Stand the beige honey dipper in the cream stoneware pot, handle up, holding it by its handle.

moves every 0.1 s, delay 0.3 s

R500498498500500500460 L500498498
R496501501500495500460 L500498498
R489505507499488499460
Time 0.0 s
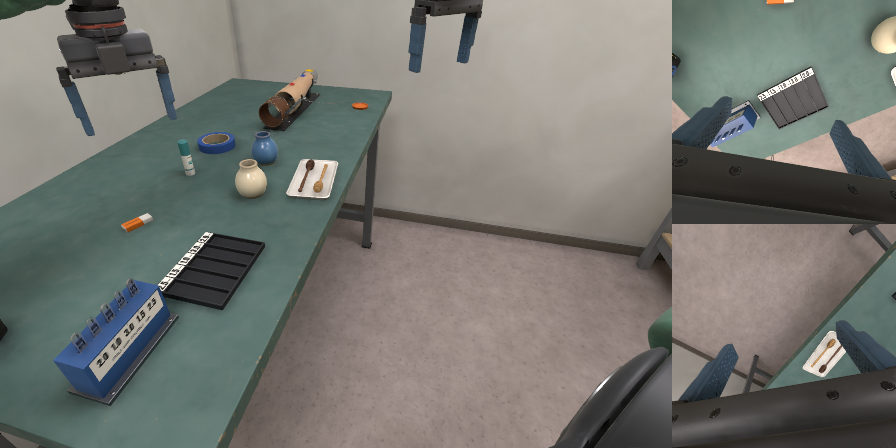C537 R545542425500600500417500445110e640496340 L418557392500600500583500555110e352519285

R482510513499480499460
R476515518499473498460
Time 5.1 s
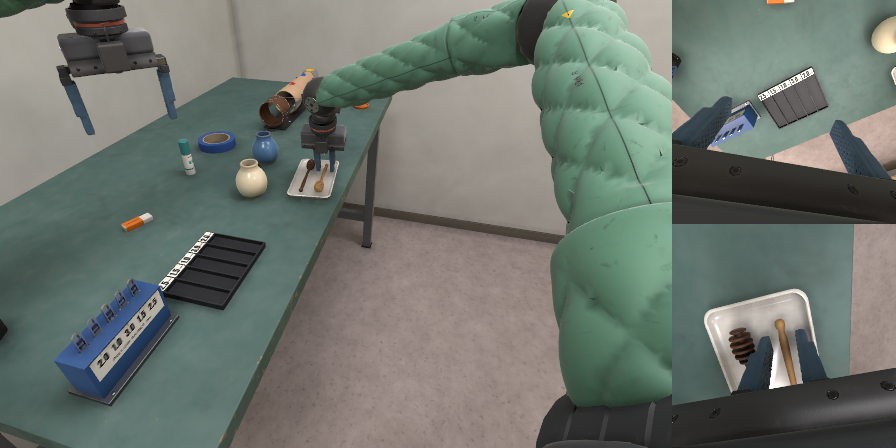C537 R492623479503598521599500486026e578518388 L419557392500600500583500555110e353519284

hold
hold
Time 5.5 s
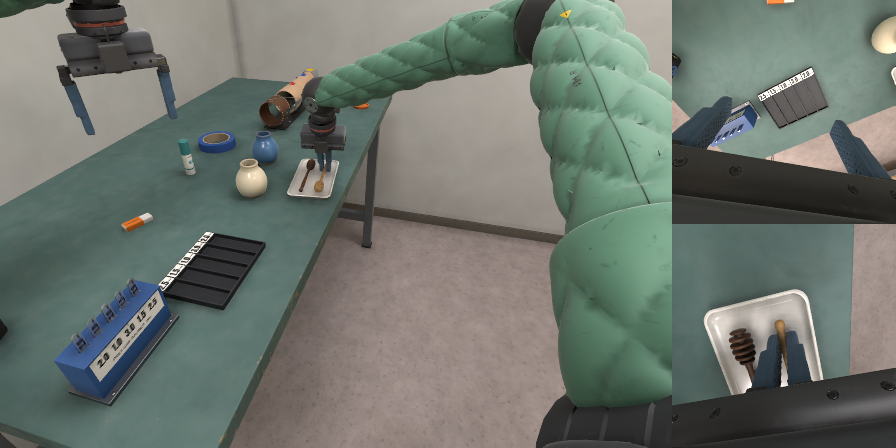C537 R492623479503598520599499486008e578518388 L419557392500600500583500555110e353519284

R500485498501500500500
R497473499505498500500
R493460500512495499500
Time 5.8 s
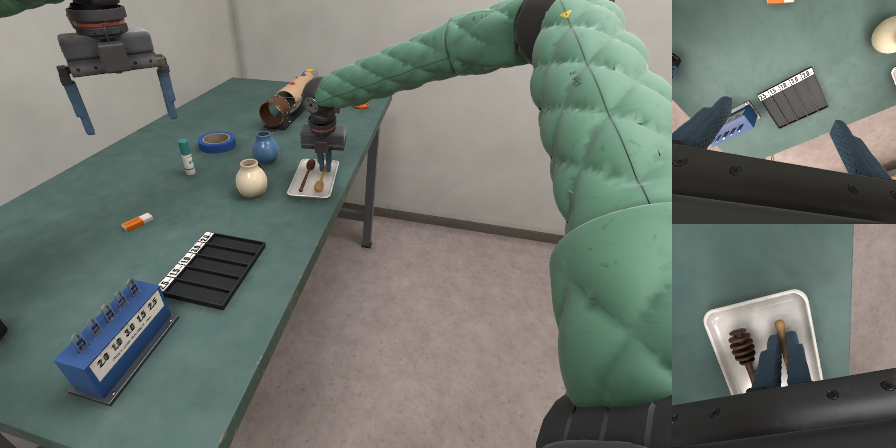C537 R492623479503598520599499487008e578518388 L419557392500600500583500555110e353519284

R488452498518492498500
R484449496522490498500
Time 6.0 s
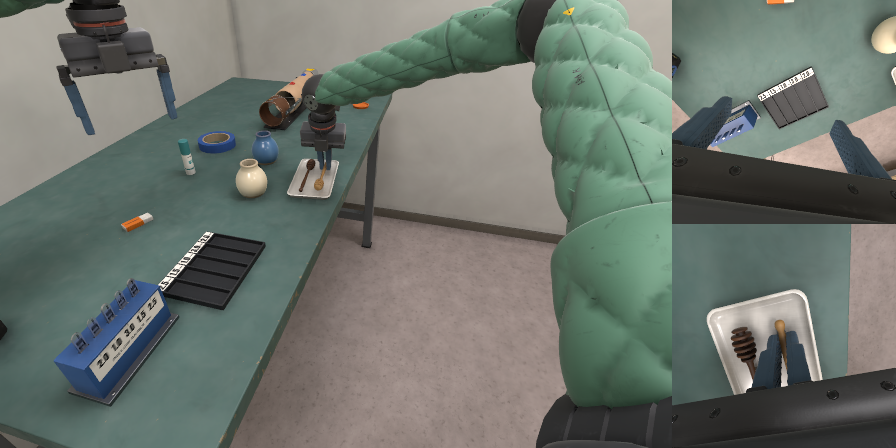C537 R492620479503598522599500487008e579515387 L419557392500600500583500555110e353519284

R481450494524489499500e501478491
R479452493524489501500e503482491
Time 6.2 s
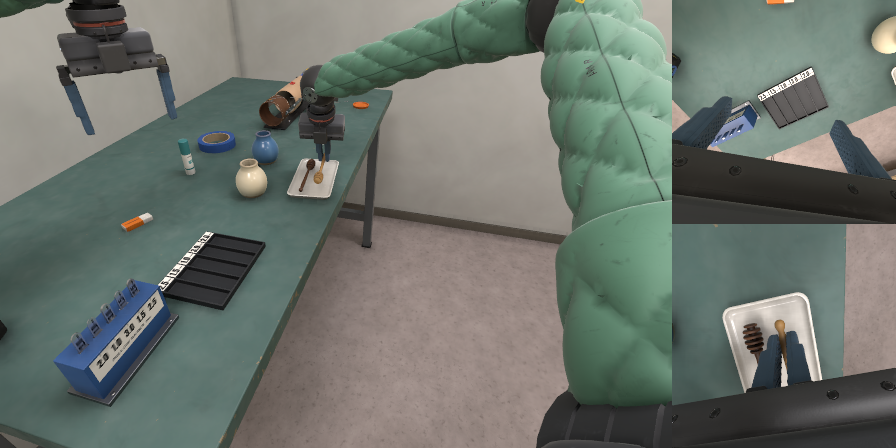C537 R490610479503595533600500492008e581509384 L419557391500600500583500555110e353519284

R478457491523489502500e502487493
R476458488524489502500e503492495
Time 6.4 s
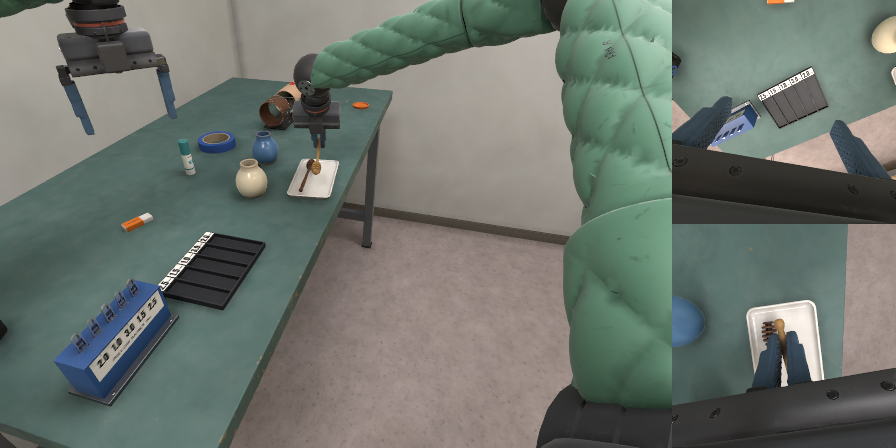C537 R486599479500587549600500500008e583502381 L419557392500600500583500555110e353519284

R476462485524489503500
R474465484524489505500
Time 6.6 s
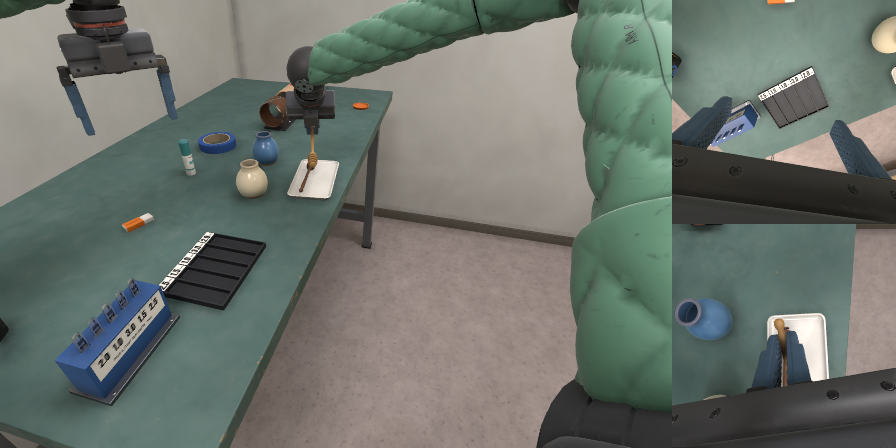C537 R482590477495577563600500508008e586498378 L419557392500600500583500555110e353519285

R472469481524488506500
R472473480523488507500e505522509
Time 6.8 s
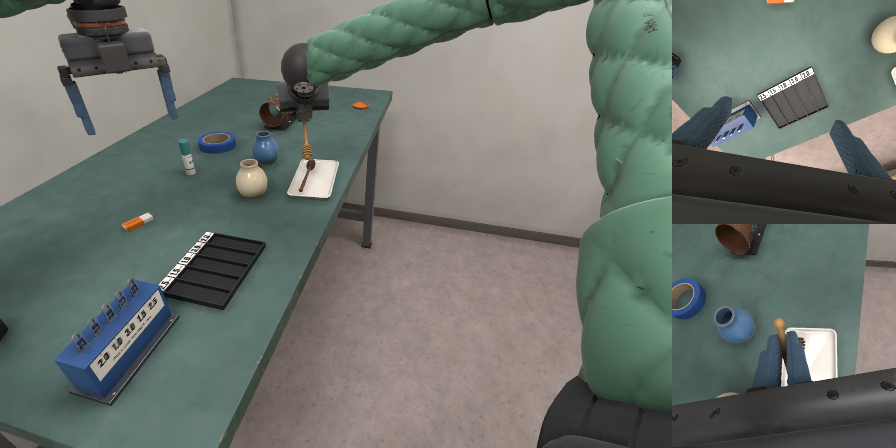C537 R477581475488565575599499516008e588497377 L419557392500600500583500555110e353519285

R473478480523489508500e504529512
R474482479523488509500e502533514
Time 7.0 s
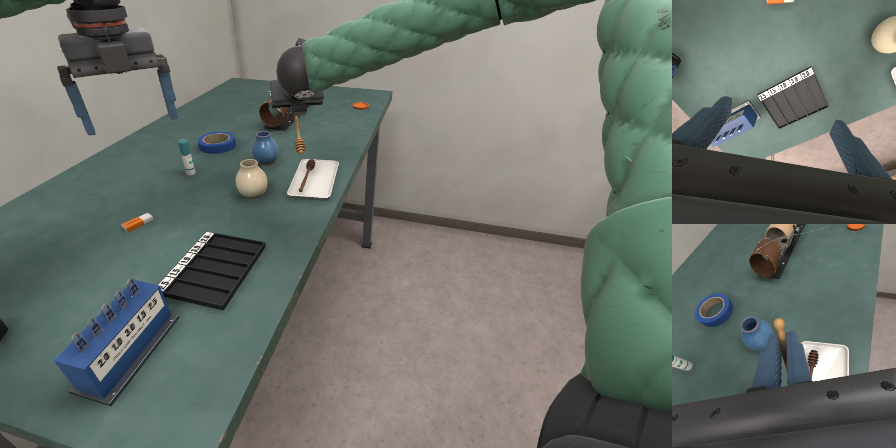C537 R471574471479549584597499525008e590498376 L419557392500600500583500555110e353519285

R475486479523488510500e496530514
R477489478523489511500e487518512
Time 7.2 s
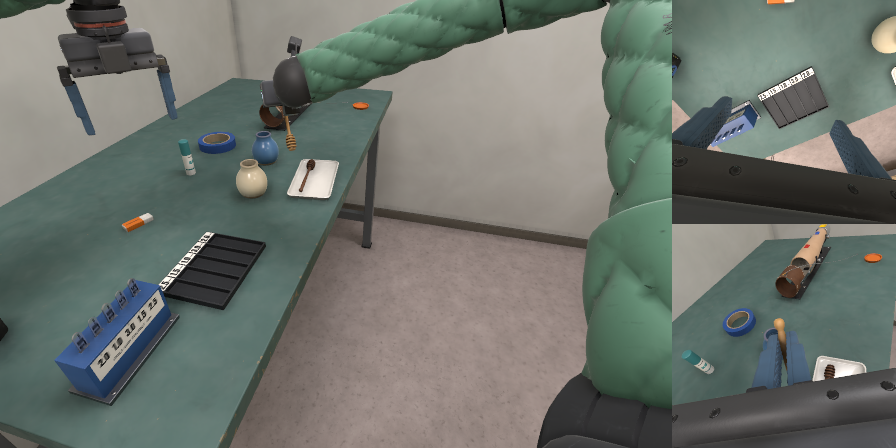C537 R465569467469534589595499533008e593503378 L419557392500600500583500555110e353519285

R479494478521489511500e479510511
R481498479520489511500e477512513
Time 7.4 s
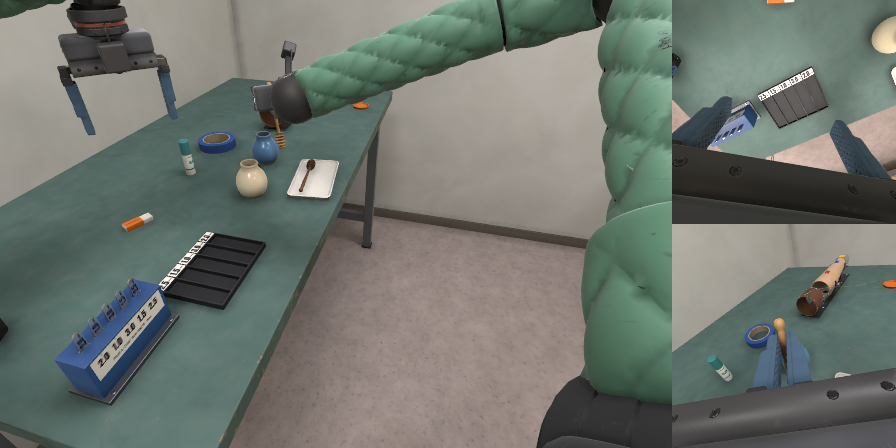C537 R459565463460516590591500541008e594508380 L419557392500600500583500555110e353519285

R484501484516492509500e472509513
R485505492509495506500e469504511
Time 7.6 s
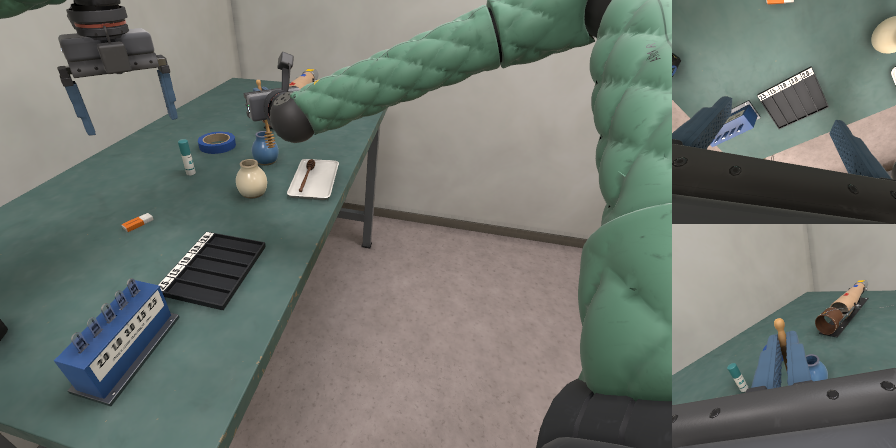C537 R454563458452497588588500548008e590509381 L419557392500600500583500555110e353519285

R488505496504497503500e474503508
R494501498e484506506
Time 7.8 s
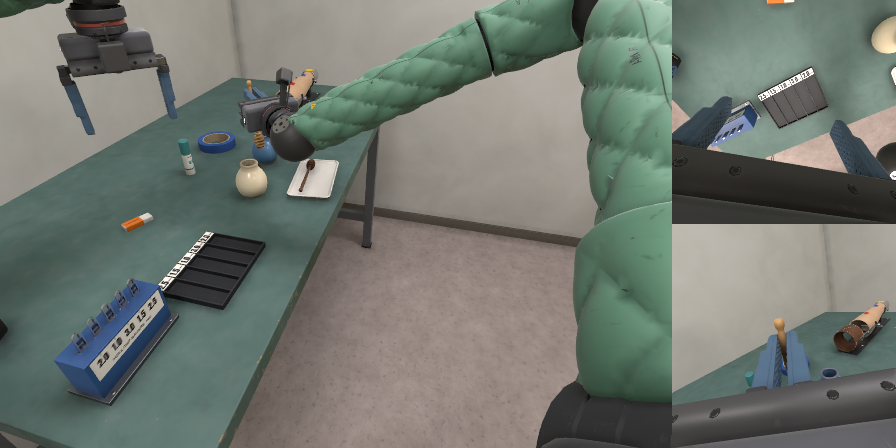C537 R450564454446482582584499555008e587511383 L419557392500600500583500555110e353519285

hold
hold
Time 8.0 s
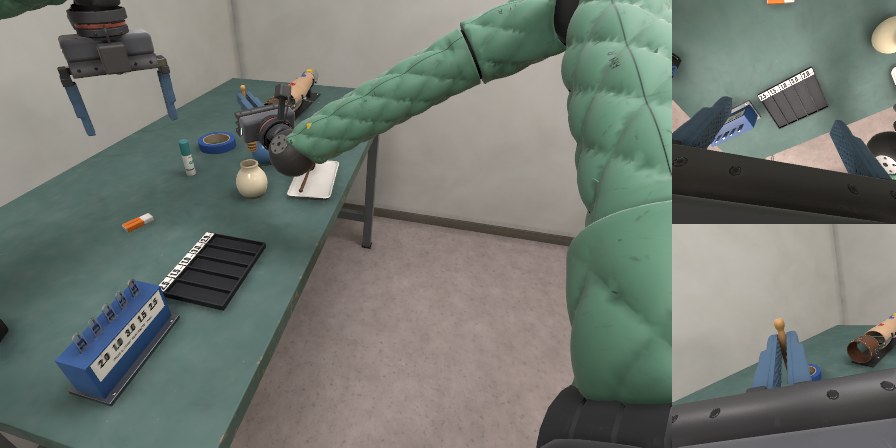C537 R447565453444476579582499558008e582511384 L419557392500600500583500555110e353519285

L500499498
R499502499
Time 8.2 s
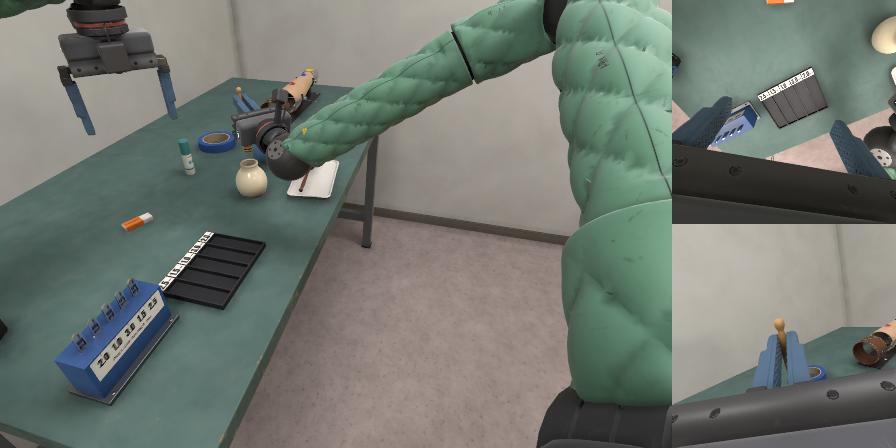C537 R446565453444475579582500558008e582511385 L419557392500600500583500555110e353519285

R499508499
R499512499501500501500
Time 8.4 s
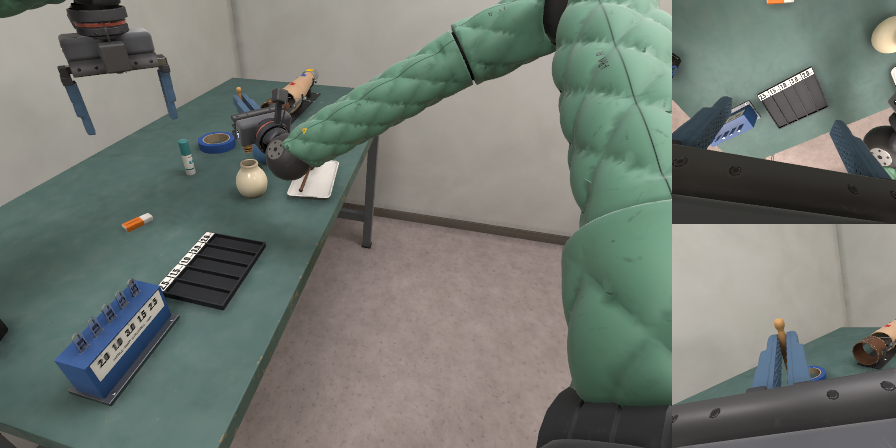C537 R447565453444475579582500558008e582511385 L419557392500600500583500555110e353519285

R500513499
R500512499
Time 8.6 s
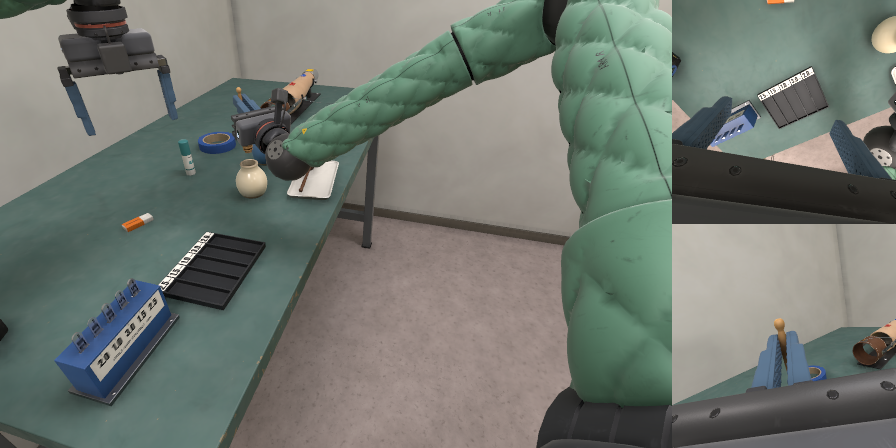C537 R446566453444475579582499558008e581512385 L419557392500600500583500555110e353519285

R500513498
R500514498
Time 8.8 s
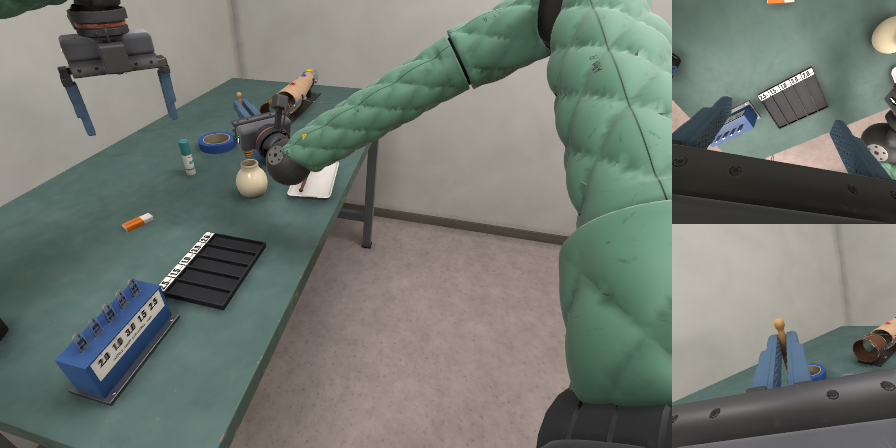C537 R446570453444474579582500558008e580514386 L419557392500600500583500555110e353519285

R500516498 L499498498
R500520499
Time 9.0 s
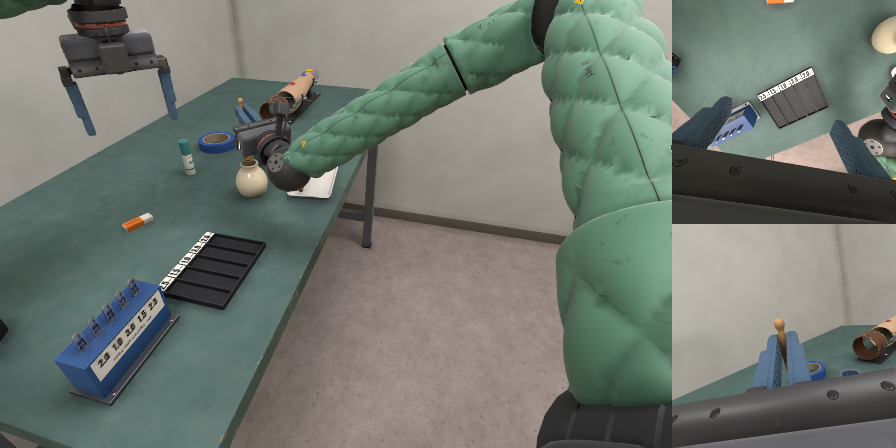C537 R446573453444474579582500558008e579515387 L419557392500600500583500555110e353519285

R500522499
R500522499
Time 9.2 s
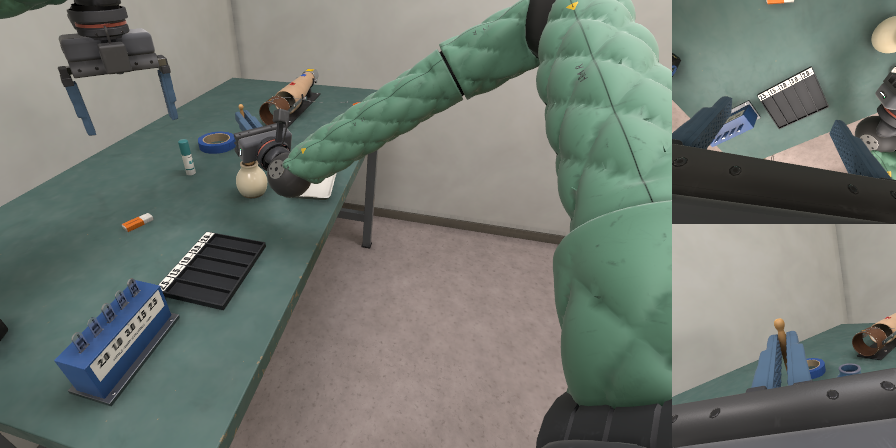C537 R446576453444474579582500558008e578517388 L419557392500600500583500555110e353519285

R500521498
R499517498e481508506
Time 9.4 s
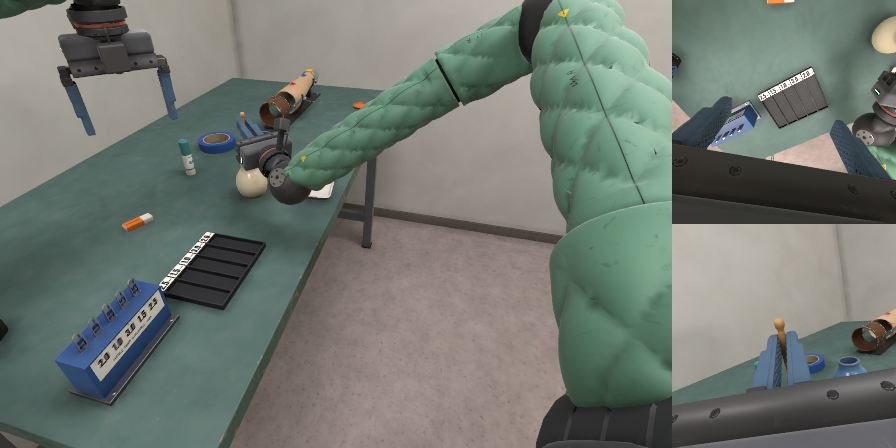C537 R446581453444474579582500558008e576520389 L419557392500600500583500555110e353519285

R499511498e480501504
R500505498e484502503
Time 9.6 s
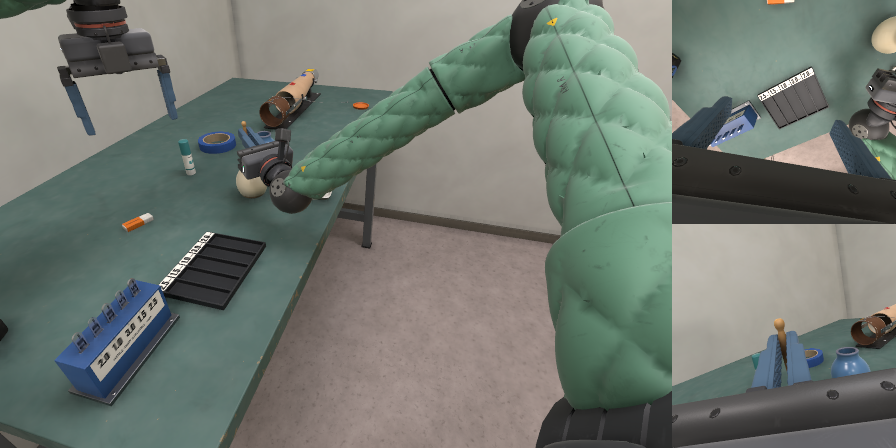C537 R446587453444474579582500558008e574522390 L419557392500600500583500555110e353519285

hold
R500498499
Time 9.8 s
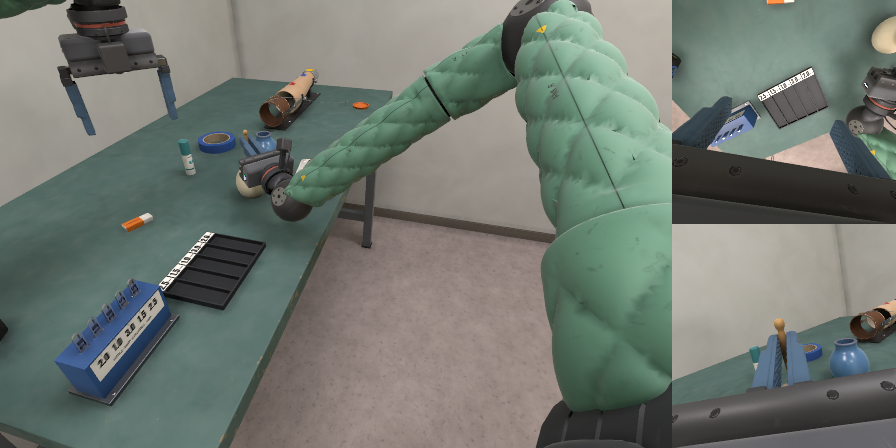C537 R446591453444474579581500558008e571522390 L419557392500600500583500555110e353519285

hold
hold
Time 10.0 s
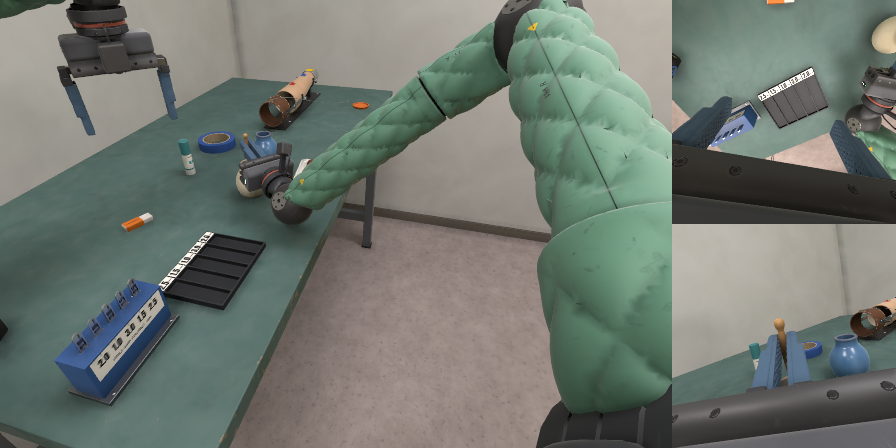C537 R447592453444474579582500558008e571521391 L419557392500600500583500555110e353519285

R499498499500500500528
hold
hold
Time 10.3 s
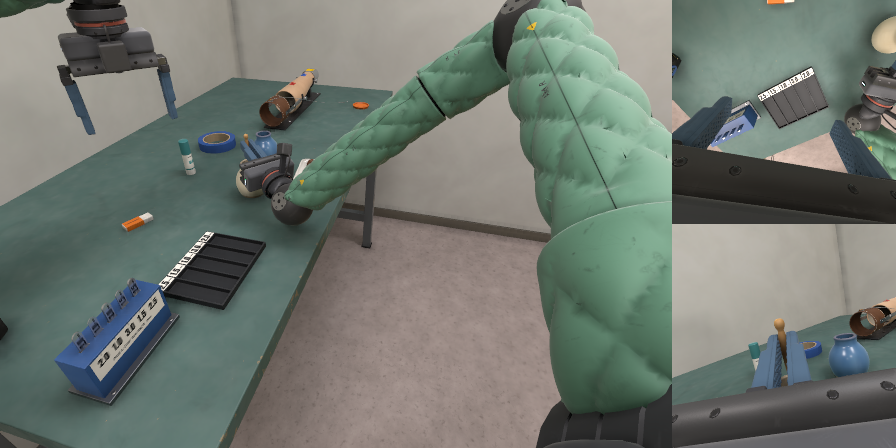C537 R446592453444474579582500558008e570521391 L419557392500600500583500555110e353519285

hold
R503496495
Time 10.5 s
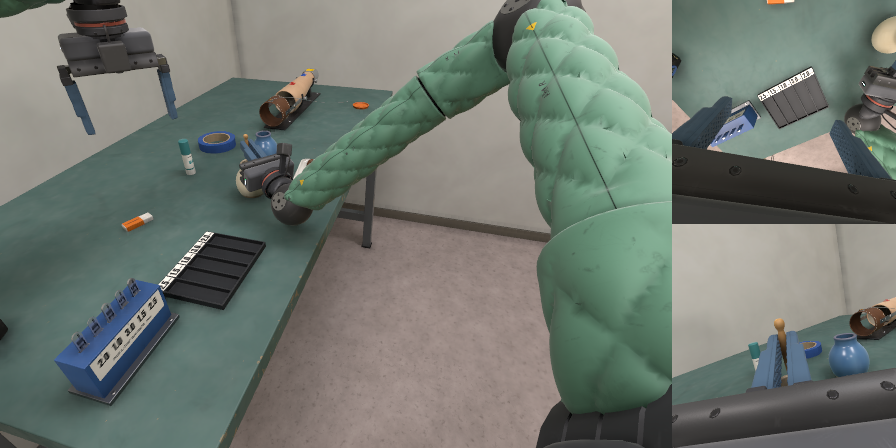C537 R446592453444474579582500558023e570521391 L419557392500600500583500555110e353519285

R507494488
R513489480
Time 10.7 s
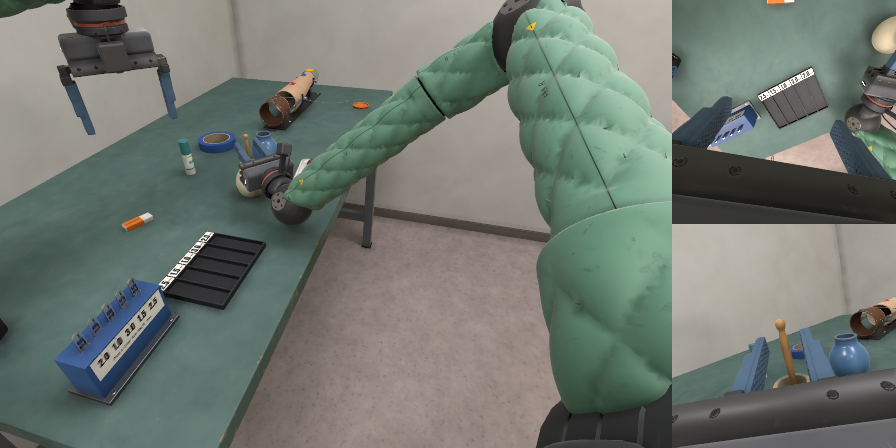C537 R446592453444474579582500558036e570521391 L419557392500600500583500555110e353519285

R518482473
R520474470
